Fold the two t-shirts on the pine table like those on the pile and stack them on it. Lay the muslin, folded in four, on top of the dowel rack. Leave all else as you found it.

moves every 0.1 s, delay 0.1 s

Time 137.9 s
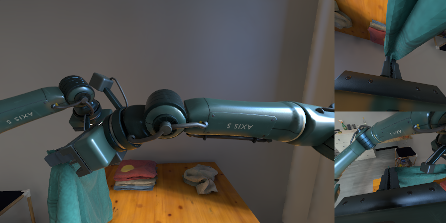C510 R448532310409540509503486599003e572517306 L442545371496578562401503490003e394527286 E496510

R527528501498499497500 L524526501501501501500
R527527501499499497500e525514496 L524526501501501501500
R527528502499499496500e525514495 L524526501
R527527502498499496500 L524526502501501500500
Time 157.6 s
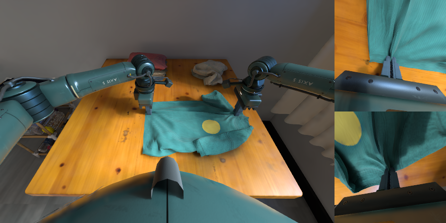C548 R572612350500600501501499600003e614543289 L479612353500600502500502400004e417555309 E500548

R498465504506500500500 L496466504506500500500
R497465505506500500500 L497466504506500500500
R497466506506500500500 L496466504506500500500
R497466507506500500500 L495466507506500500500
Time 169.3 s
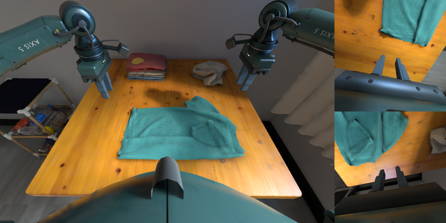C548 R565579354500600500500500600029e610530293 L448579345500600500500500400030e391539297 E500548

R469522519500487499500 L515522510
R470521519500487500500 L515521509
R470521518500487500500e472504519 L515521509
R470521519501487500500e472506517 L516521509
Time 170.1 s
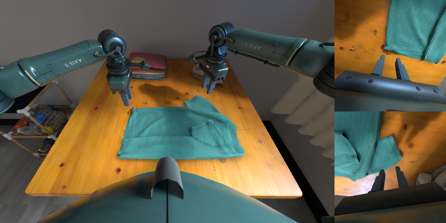C548 R539597370500600499462501592029e586536310 L461597353500600500499500400030e402546304 E500548

R485518510501493500500 L508518505
R493517505 L504517503
R498511501 L501511501
R499504500
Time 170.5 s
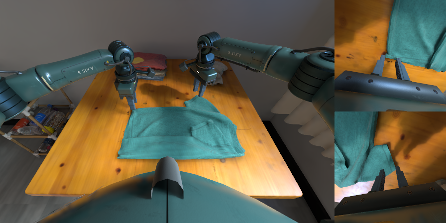C548 R534604374500600500454500589029e577541313 L464604354500600500499500400030e406550306 E500548

hold
hold
R500508500 L502508500
R500516500 L504516500
R500518500 L504518500
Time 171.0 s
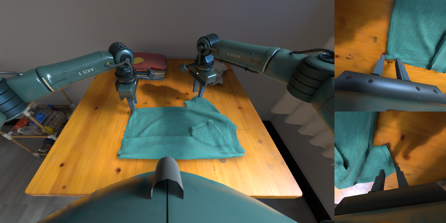C548 R533606374500600500454500589029e577542313 L464606355500600500499500400030e406551306 E500548

R500515500 L502515501
R500511500 L500511501
R500509500 L500509500
R500505500 L500506500
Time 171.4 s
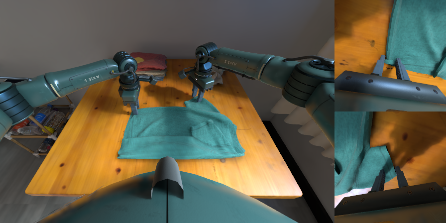C548 R533612374500600500454500589029e576545313 L465612355500600500499500400030e408554306 E500548

R500502500
hold
hold
R501502499500500500494 L500501499500500500494
R501502498 L500501497
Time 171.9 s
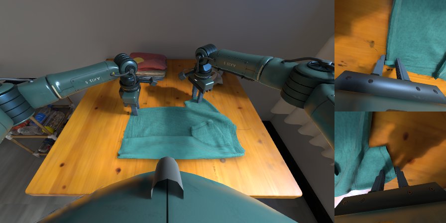C548 R533613374500600500454500589029e575546313 L465613355500600500499500400030e408554306 E500548

R501502497 L500502497500500500494
R501502498500500501494 L500502497500500500494
R502502498 L500501498500500500494
R501502498500500500494 L499502498500500500494
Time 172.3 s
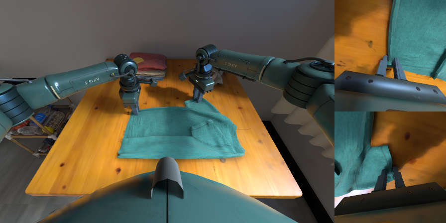C548 R534613373500600500454500589017e577545313 L465613354500600500499500400018e407554306 E500548

R501502497 L499502498500500500495
R501502498500500500496 L499502497500500500496
R502502498 L500502497
R502502498499500500497 L500502497499500500497
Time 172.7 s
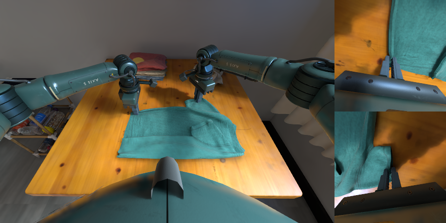C548 R534613372500600501454500589007e578545312 L465613353500600501499501400007e406554305 E500548

R501502498
hold
R501502499500500500500
R501502500500500500497
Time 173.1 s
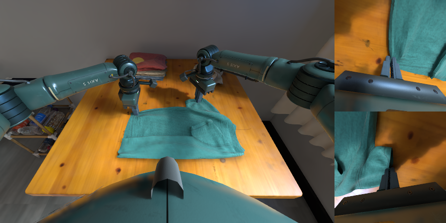C548 R534613371500600500454500589002e578545312 L465613352500600500499500400005e406555305 E500548

hold
hold
R500502500500500500504
R500496498501502500500 L499499499501500500500
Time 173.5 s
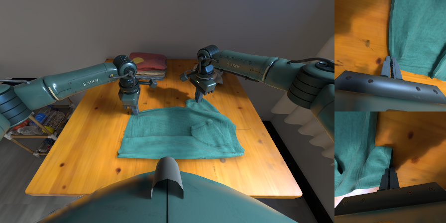C548 R534613371500600500454500589002e579545312 L465613352500600500499500400005e406555305 E500548

R501485496502505501500 L499494498503500500500
R501476494503508501500 L500490498505500500500
R500472492503508502500 L500488498505500500500
R500474489503508502500 L499490497505500500500
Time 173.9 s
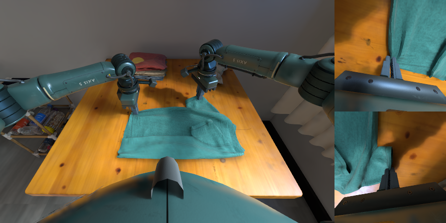C548 R534606369499600504461496592002e583542311 L465610351500600505499505400005e404554304 E500548

R500476486503509501500 L500491495505500500500
R500479483503508501500 L500492494504500500500
R500481481502508502500 L500493494504500500500
R500484479502508502500 L500493493505500500500
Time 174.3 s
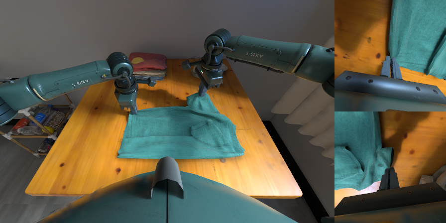C548 R535596363497600509473491596002e590537308 L465607349500599511499511401005e401552303 E500548

R500485477503508501500 L500494493505500500500
R500487476503508501500 L499495492504500500500
R500490476502507501500 L500496492504500500500
R499492475502507501500e513494491 L500497492504500500500
